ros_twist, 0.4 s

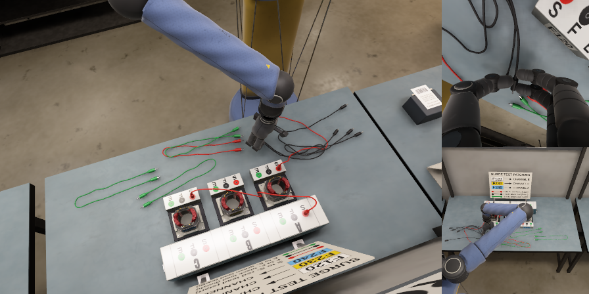R 658 -237 43, -9 -3 -100, 67 -74 -4, 4, tips 0 -15 159, 15 11 160, -15 12 161. Base. Camera 1164 -423 992, -46 2 -89, 14 99 -5

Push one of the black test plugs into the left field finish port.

twist: {linear: {x: 0.005, y: 0.001, z: 0.019}, angular: {x: 0.13, y: -0.07, z: -0.49}}
gripper: {position: 0.000}
thumb: {thumb_x: 0.000, thumb_y: 0.005, thumb_z: -0.002}
index: {index_x: 0.000, index_y: -0.003, index_z: -0.003}
middle: {middle_x: 0.000, middle_y: -0.005, middle_z: -0.002}
cmd_vel: {linear: {x: 0.000, y: 0.000}, angular: {z: 0.000}}
